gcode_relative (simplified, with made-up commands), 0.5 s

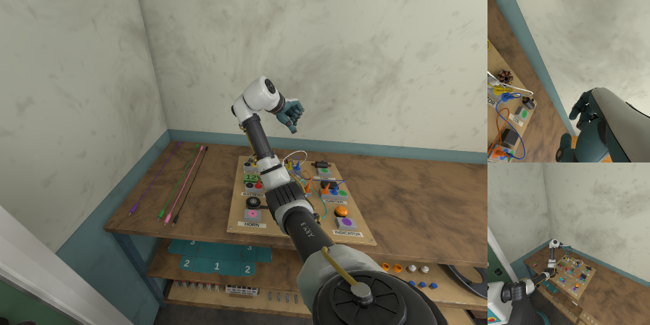R 422 -612 270, -55 -46 -70, 58 -81 7, 13, tips 17 27 106, 17 66 108, 6 43 74, -10 40 66, -21 39 59. Base. Head -41 34. Camera 96 -61 561, 59 -54 -60, -65 -76 4

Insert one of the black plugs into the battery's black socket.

G91 G1 X-4.4 Y-2.1 Z0.5 A0.1 B-0.1 C0.0 S12.7
M100 (base) 11.7 5.1 0.0
